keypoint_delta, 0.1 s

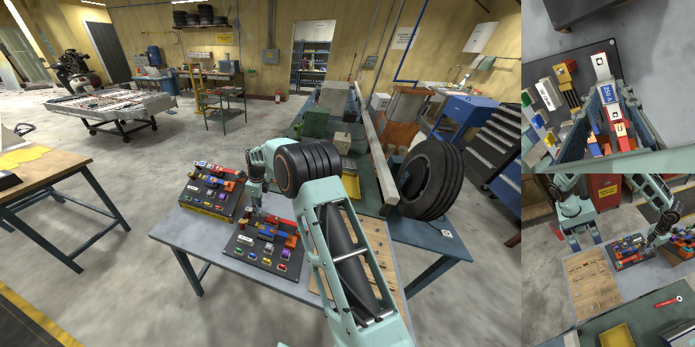R -15 609 548, 1 100 1, 36 -1 93, 29. Base. Camera 691, 0 59 81, 100 0 0

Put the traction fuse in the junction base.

R500502500510500527490500473 B500500500
